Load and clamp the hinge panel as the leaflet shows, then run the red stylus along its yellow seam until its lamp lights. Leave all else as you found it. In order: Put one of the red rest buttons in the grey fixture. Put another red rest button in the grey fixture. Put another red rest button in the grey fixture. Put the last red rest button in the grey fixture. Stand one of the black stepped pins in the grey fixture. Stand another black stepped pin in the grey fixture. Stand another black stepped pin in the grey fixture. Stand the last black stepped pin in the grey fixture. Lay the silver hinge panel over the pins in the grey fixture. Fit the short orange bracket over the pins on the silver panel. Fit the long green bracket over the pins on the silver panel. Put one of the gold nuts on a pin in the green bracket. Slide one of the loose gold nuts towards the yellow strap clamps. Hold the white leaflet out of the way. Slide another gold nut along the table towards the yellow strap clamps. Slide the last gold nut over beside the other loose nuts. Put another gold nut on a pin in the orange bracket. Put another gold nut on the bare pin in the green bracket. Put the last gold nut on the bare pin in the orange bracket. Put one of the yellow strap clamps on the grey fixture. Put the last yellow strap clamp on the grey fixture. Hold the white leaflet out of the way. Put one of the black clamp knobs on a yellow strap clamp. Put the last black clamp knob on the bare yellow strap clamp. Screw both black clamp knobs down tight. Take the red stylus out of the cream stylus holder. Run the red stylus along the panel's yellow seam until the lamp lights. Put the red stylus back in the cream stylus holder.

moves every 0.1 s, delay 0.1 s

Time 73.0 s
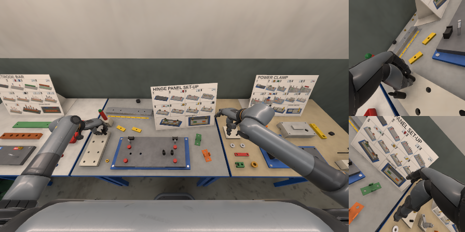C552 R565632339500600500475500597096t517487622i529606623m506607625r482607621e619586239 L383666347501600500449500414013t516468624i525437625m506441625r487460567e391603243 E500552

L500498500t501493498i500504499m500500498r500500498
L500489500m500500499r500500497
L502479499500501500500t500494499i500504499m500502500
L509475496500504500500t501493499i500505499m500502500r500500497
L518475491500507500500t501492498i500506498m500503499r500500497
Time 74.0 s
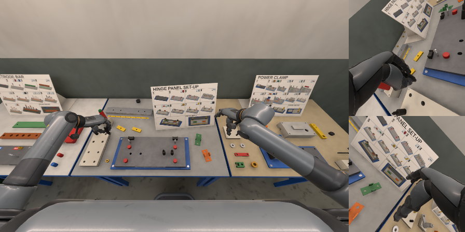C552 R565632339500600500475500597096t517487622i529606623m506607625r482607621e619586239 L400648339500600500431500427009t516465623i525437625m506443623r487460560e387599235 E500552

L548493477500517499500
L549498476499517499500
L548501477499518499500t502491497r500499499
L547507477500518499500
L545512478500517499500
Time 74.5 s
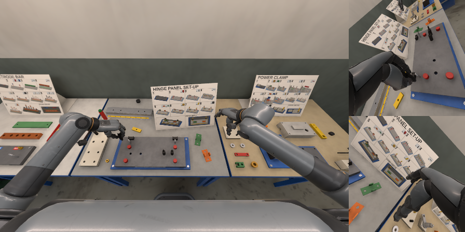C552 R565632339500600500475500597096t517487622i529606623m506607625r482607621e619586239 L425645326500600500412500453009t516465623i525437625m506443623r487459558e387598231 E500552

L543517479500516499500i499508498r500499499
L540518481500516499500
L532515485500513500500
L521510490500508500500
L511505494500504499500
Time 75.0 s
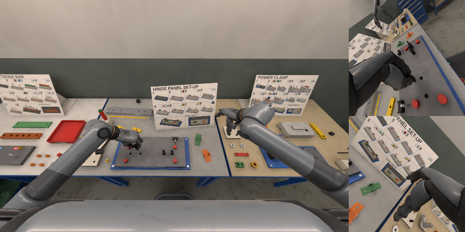C552 R565632339500600500475500597096t517487622i529606623m506607625r482607621e619586239 L446653316501600500402501480009t516465623i525437625m506443623r486457557e389601233 E500552

hold
hold
hold
L497505498498500499500m500501500
L496509497496500497500
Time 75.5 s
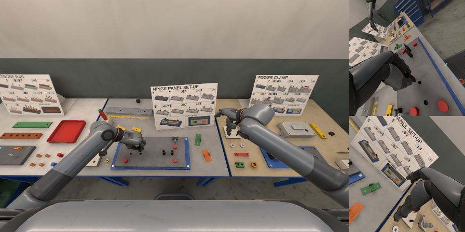C552 R565632339500600500475500597096t517487622i529606623m506607625r482607621e619586239 L449654314501600500401501484009t516465623i525437625m506443623r486457556e390602233 E500552

L496510497
L497509498498500499500
L498509498
L500508500
L500505500
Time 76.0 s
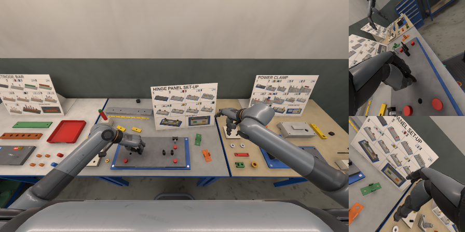C552 R565632339500600500475500597096t517487622i529606623m506607625r482607621e619586239 L448660313504600495401503484009t516465623i525437625m506443624r486457556e390602233 E500552

hold
hold
hold
L499493501e501501498
L500485502501500501500
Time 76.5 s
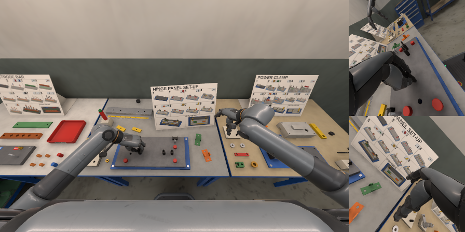C552 R565632339500600500475500597096t517487622i529606623m506607625r482607621e619586239 L448660313505600495401504484008t517464623i525437625m506443624r486457556e390603233 E500552

L503484504503500503500
L503490504504500504500
L502495503503500503500
hold
hold
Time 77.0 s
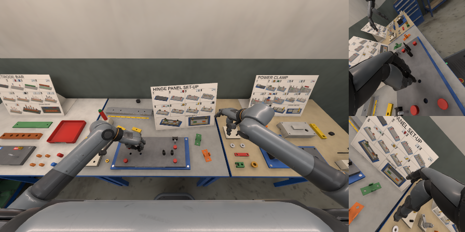C552 R565632339500600500475500597096t517487622i529606623m506607625r482607621e619586239 L448655315500600500401500484008t517465623i525437625m506443624r486457556e390602233 E500552

L500500500
L500501499500500499500
L499505497499500497500
L498509495498500494500
L498511496498500494500
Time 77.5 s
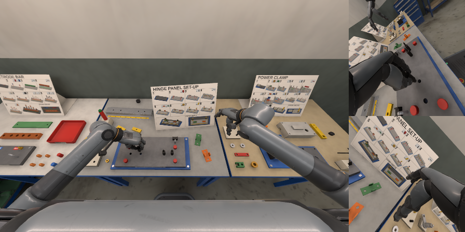C552 R565632339500600500475500597096t517487622i529606623m506607625r482607621e619586239 L448656314502600499401502484008t517465623i525437625m506443624r486457556e390602232 E500552

L499510497498500496500
L499509499
L500507500
L499504500t502492498i499509497
L499501499
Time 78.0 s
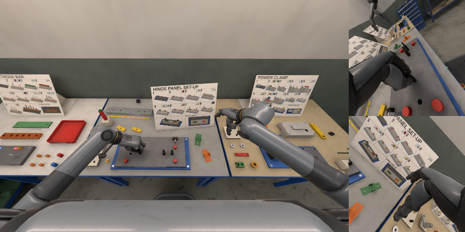C552 R565632339500600500475500597096t517487622i529606623m506607625r482607621e619586239 L448661313508600496402507484008t517465623i525437625m506443624r486457556e391604231 E500552

L500499498
L501499498
L502499500
L502500502
L500501502
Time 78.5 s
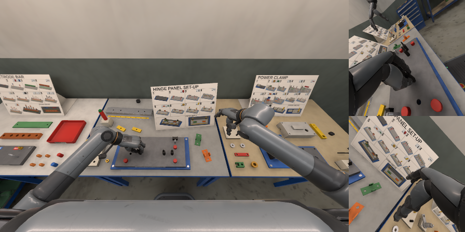C552 R565632339500600500475500597096t517487622i529606623m506607625r482607621e619586239 L448661313508600497402507484009t517465623i525438625m506443624r486457556e391604231 E500552

L499502500
L499501499
hold
hold
L500505500
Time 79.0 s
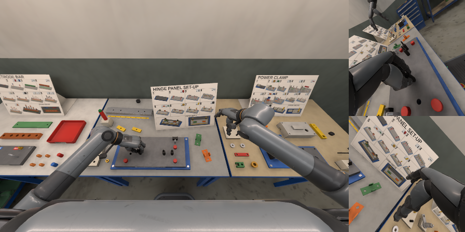C552 R565632339500600500475500597096t517487622i529606623m506607625r482607621e619586239 L448662313508600496402507484009t517465623i525438625m506443624r486457556e392604231 E500552

L500509500t502493498i499506498m500501500
L500507500t501498499i500502499m500501500
L500503500t500501500i500499500m500499500
Lt500502500i500499500m500498500
Lt500502500i500498500m500497500
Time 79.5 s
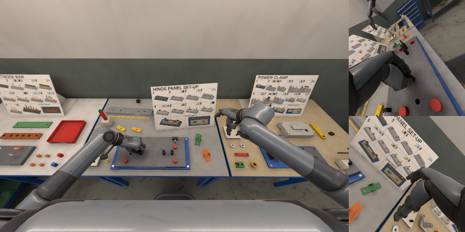C552 R565632339500600500475500597096t517487622i529606623m506607625r482607621e619586239 L448664313508600497402507484010t517466623i525437625m506443624r486457556e392604232 E500552

Lt500502500i500498500m500497500
L500499500t500505500i501495500m500492500r500501502
L500490499t500509501i501493500m500490501r500501505
L500478499i500495500m500491501r500501505
L500467500t500505500r500501505
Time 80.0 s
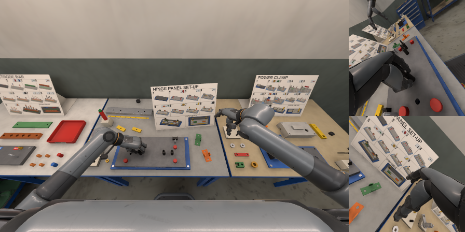C552 R565632339500600500475500597096t517487622i529606623m506607625r482607621e619586239 L448663313508600496402507484022t517472623i526431625m506435624r487458558e392604231 E500552

L499458501r500501505
L496452502i500501500r500501505
L491451503500499500500
L479459508500494500500
L466469514499489501500e494492498
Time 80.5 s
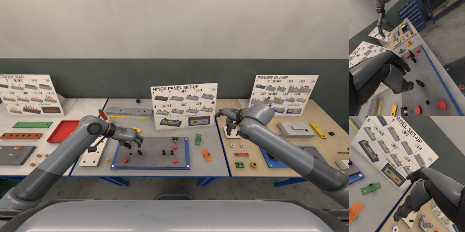C552 R565632339500600500475500597096t517487622i529606623m506607625r482607621e619586239 L446641314508600497402507483030t517476623i526429625m506430625r487460566e386598232 E500552

L457483519499486501500
L452494520499485501500
L450500521499485502500
L449500521499485502500
L450500521500485502500
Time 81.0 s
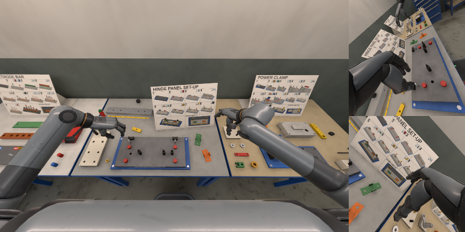C552 R565632339500600500475500597096t517487622i529606623m506607625r482607621e619586239 L424632323506600497409505460030t517477623i526430625m506430625r487460567e384595231 E500552

L450500521500485502500
L450500521500485502500
L450499521500486502500
L450500520500486502500
L450500521501485503500
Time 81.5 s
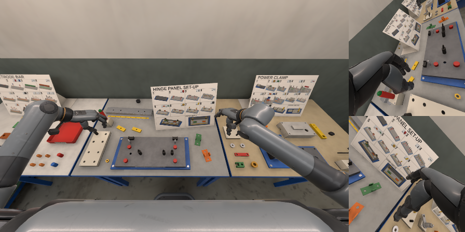C552 R565632339500600500475500597096t517487622i529606623m506607625r482607621e619586239 L397632334504600498423502436030t517477623i526430625m506430625r487460567e382593235 E500552

L450501521501485503500
L451504520500485502500
L455513519500485502500
L461524517501487502500
L473536511501492502500
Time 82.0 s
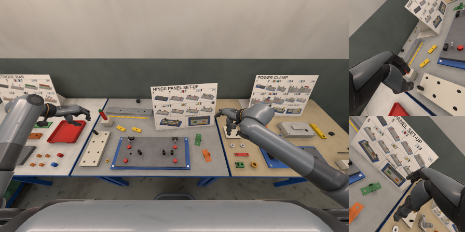C552 R565632339500600500475500597096t517487622i529606623m506607625r482607621e619586239 L371634345502600499443500418030t517477623i526430625m506430625r487460567e381591244 E500552

L484541506
L494536503
L499526501
L501513500
hold
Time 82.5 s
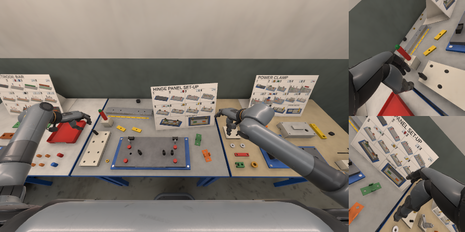C552 R565632339500600500475500597096t517487622i529606623m506607625r482607621e619586239 L362652349501600500449500414030t517477623i526430625m506430625r487460567e385594251 E500552

hold
hold
L509507497
L517514494
L517520494
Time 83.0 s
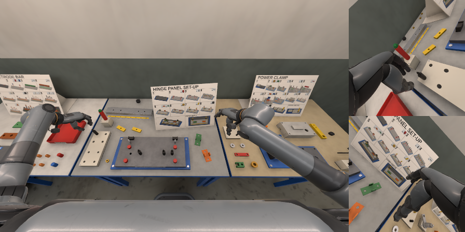C552 R565632339500600500475500597096t517487622i529606623m506607625r482607621e619586239 L364654348500600500449500414030t517477623i526430625m506430625r487460567e386595250 E500552

L511521496
L505521499
L501519500t500498500i500504500m500503500
L500512500t500495500i499506500m500505500
L500505500i499506500m500505500
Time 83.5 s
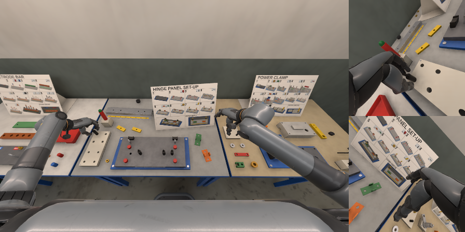C552 R565632339500600500475500597096t517487622i529606623m506607625r482607621e619586239 L369665347500600500449500414030t517476623i526430625m506430625r487460567e389600249 E500552

Lt500496500i499506500m500506500
Lt500497500i499506500m500506500
Lt500497500i499507499m500506499
L500500500t500496500i499507499m500506499
Lt500498500i500501499m500505500
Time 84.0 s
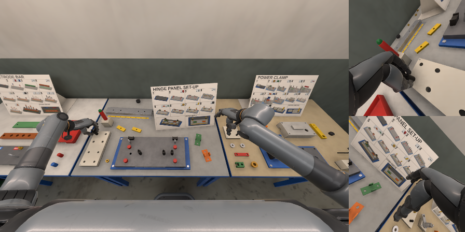C552 R565632339500600500475500597096t517487622i529606623m506607625r482607621e619586239 L369666347500600500449500414015t517471623i525439625m506439625r487460567e389600249 E500552

Lt500501500m500504501
Lm500504501
Lt501496499i500502499m500501499
Lt501491498i500504499m500501498r500500498
Lt501490498i500504499m500501498r500500497
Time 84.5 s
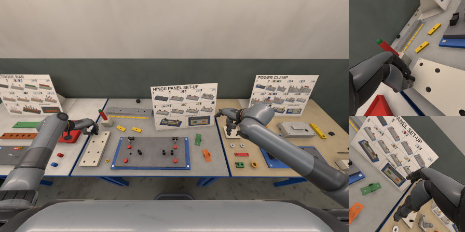C552 R565632339500600500475500597096t517487622i529606623m506607625r482607621e619586239 L369666347500600500449500414012t517471624i525440624m506445625r487460567e389600249 E500552

L500498500i500505499
L500489500m500503499r500500497
L501479500r500500497
L506474497500502500500i499506498
L514473492499505500500t500492498r500500497
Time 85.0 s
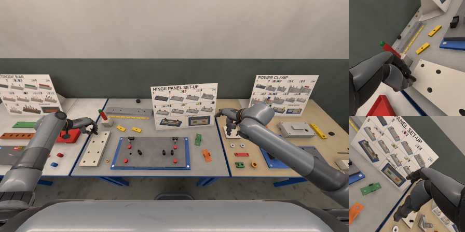C552 R565632339500600500475500597096t517487622i529606623m506607625r482607621e619586239 L369662347500600500449500414010t517468623i525440625m506444624r487460562e388599247 E500552

L526474487500508500500t501491498i499507498m500503498
L537477482500510500500t501490497r500500497
L544484478500513500500r500499498
L547491477499515499500r500499498
L549497476499515499500
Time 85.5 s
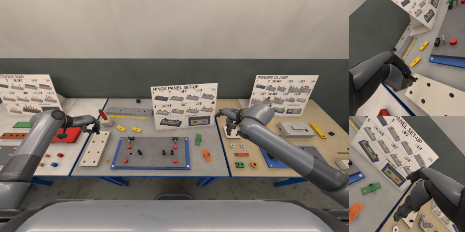C552 R565632339500600500475500597096t517487622i529606623m506607625r482607621e619586239 L384650339499600500436499423009t516468623i525440625m506444624r487459558e386597237 E500552

L549500476500515499500
L549500476500515499500t501491498r500499499
L549500476500516499500
L549501476500516499500
L548503477499516499500
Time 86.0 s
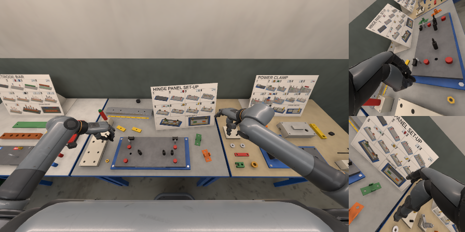C552 R565632339500600500475500597096t517487622i529606623m506607625r482607621e619586239 L410649326500600500417500444009t516468623i525440625m506444624r487458557e387598227 E500552

L545507478499514500500
L539511481500512500500
L529513486500509499500
L519512491500505499500
L509507495500502500500
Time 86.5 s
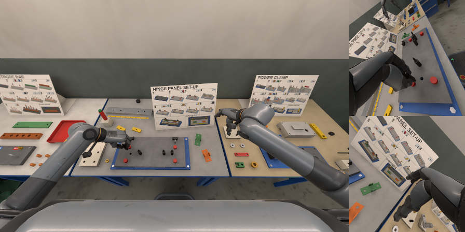C552 R565632339500600500475500597096t517487622i529606623m506607625r482607621e619586239 L431653316500600500406500465009t516468623i525440625m506444624r487458557e388599225 E500552

L502502498500501500500
L500500500
hold
L500501500
L499507497498500500500
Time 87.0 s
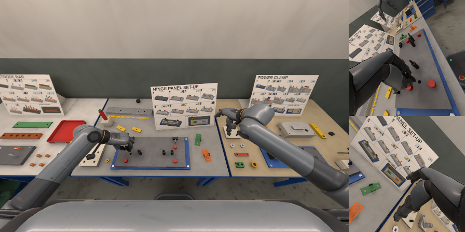C552 R565632339500600500475500597096t517487622i529606623m506607625r482607621e619586239 L434655314500600500406500467009t516468623i525440625m506444624r487458557e389600224 E500552

L499513494496499500500
L500514495
L500512498499500500500
L500507499
hold
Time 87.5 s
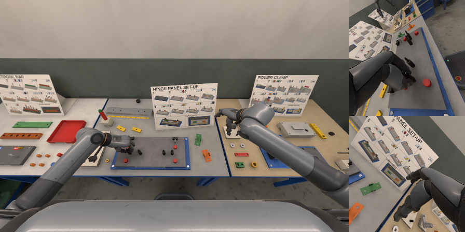C552 R565632339500600500475500597096t517487622i529606623m506607625r482607621e619586239 L434661313500600496406499466009t516468623i525440625m506444624r487458557e390601225 E500552

hold
hold
L500504500
L500509500t501493498i500506498m500502499
L500508500t500498500i500502500m500501500
L500503500t500501500i500499500m500499500
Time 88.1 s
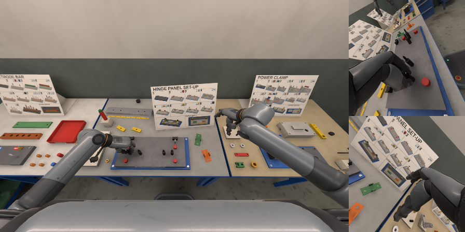C552 R565632339500600500475500597096t517487622i529606623m506607625r482607621e619586239 L434663313500600496406499467009t516468623i525440625m506444624r487458557e390601225 E500552

Lt500501500i500499500
Lt500502500i500498500m500498500
Lt500502500i500497500m500497500
L500499500t500506500i501494500m500491501r500501502
L500489500t501508499i501491499m500485500r500501505
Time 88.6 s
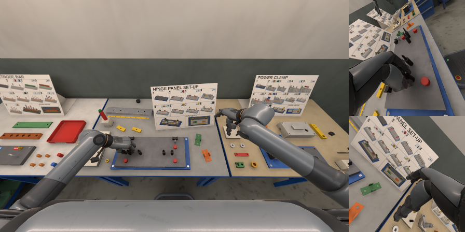C552 R565632339500600500475500597096t517487622i529606623m506607625r482607621e619586239 L434664313500600496406499467014t516470624i525437625m506442624r487458557e390601225 E500552

L500477501t501505500i501493500m500489501r500502506
L499465502m500494500r500501506
L499456503i500499500r500501505
L498450505
L498452510r500500502
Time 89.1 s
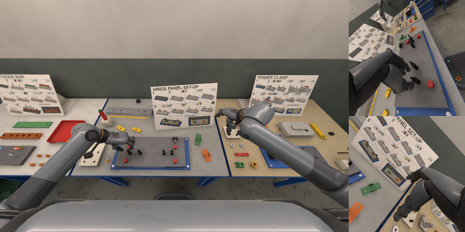C552 R565632339500600500475500597096t517487622i529606623m506607625r482607621e619586239 L433650313500600496406498467031t517477624i526429625m506429624r487460564e387598225 E500552

L495477520
L492507528
L493532523r500500501
L496543513
L499539505
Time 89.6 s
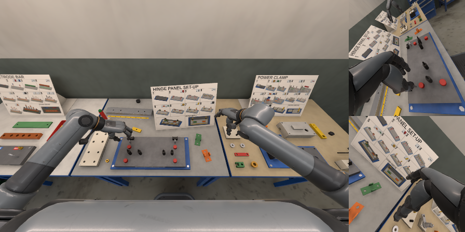C552 R565632339500600500475500597096t517487622i529606623m506607625r482607621e619586239 L431644323500600496406499467031t517477624i526429625m506429624r487460566e386597235 E500552

L500527501
L500513500
L500504500
L500501500
hold
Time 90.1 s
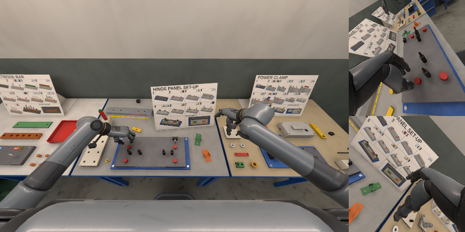C552 R565632339500600500475500597096t517487622i529606623m506607625r482607621e619586239 L430657325500600496406499467031t517477624i526429625m506429624r487460567e388601236 E500552

hold
Lt500504501i500495502m500498501r500500501
Lt500515501i501484502m500489502r500501513
Lt500527500i503472500m500476502r500492537
Lt500530498i503472498m500469500r497456552
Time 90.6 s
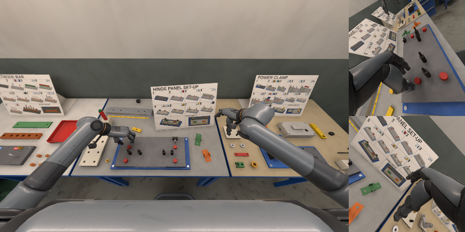C552 R565632339500600500475500597096t517487622i529606623m506607625r482607621e619586239 L430657325500600496406499467048t517485625i527419627m506423626r487462574e388601236 E500552

Lt500523497i502482497m500476498r495439541
Li501491498m500486498r496447518
Lr497469500
Lr499486497
L500500502500499500500t500498501i500503501m500502500r500497498
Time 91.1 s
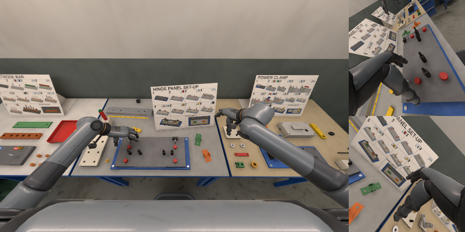C552 R565632339500600500475500597096t517487622i529606623m506607625r482607621e619586239 L430657325500600496406499467096t517513622i529394623m506394625r482398622e388601236 E500552

L497500509500496501500t500497501i500505502m500501500
L494500517500492501500t500493502i499507502m500501500r501507500
L491500527501488500500t500496501i499506501m500503500r500504500
L489500534501484500500t500493501i499506500m500507500r501506500
L489499536501482500500t500495500i500504499m500511500r500505500
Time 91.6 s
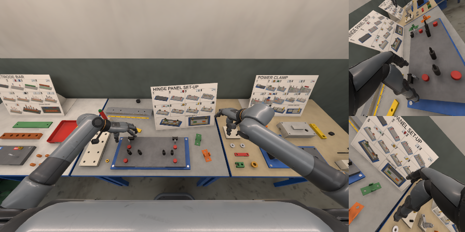C552 R565632339500600500475500597096t517487622i529606623m506607625r482607621e619586239 L427657334500600496411498454090t517507624i528405627m506396625r483400621e389602239 E500552

L489499535501482501500t500495500i500503498m500510500r501506500
L489499534501482501500t500497500i500499499m500504500
L490500533501481501500t500499500
L490500533501482501500t500495501i500501500m500501500r500501500
L489500534501483501500t500499500i500501500
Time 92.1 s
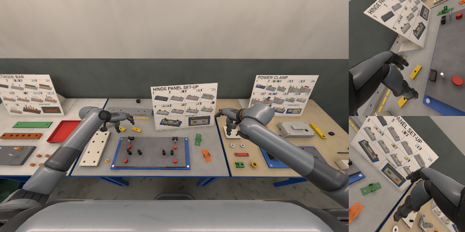C552 R565632339500600500475500597096t517487622i529606623m506607625r482607621e619586239 L422657352500600497432498427079t517501624i528406625m506406625r483407621e393605249 E500552

L487499541502483501500t500499500i500499500m500501500
L485499547502484500500t500496500i500501500m500501500
L485500547501484500500t500501500i500501500
L486501544501482501500t500499500i500501500
L487503542502481501500t500496500i500503500m500502500
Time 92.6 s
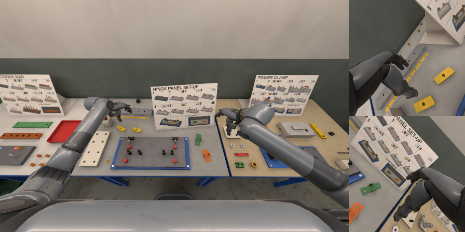C552 R565632339500600500475500597096t517487622i529606623m506607625r482607621e619586239 L415657375501600497457498410074t517498624i528407625m506407625r483407621e400605265 E500552

L487505540502482501500t500501500i500499500m500500499
L487509539501482501500t500497500i500502500m500502500
L488512536501483501500t500503500i500499500m500499500
L491511528501487501500t500502499
L494508519501492501500
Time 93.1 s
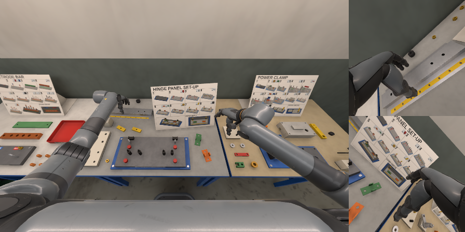C552 R565632339500600500475500597096t517487622i529606623m506607625r482607621e619586239 L408662395501600499489499401072t517497624i528408625m506408625r483407621e412601283 E500552

L496504509501496501500
L498501502
hold
hold
L507508498
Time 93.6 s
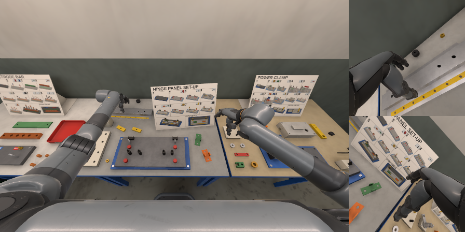C552 R565632339500600500475500597096t517487622i529606623m506607625r482607621e619586239 L407663399500600499494499400075t517499623i528408625m506408625r483407621e416598289 E500552

L514516496
L513522495
L507522497
L503521499
L500518500
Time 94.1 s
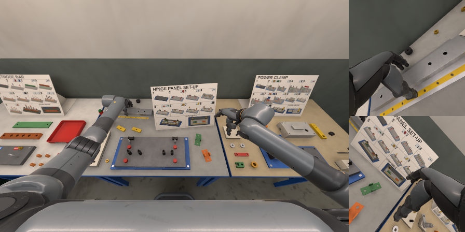C552 R565632339500600500475500597096t517487622i529606623m506607625r482607621e619586239 L412672397500600499494499400075t517499623i528408625m506408625r483407621e419600288 E500552

L499511500
hold
hold
Lt500496500i500501500m500503500r500503500
Lt500494500i500503500m500505500r500505500
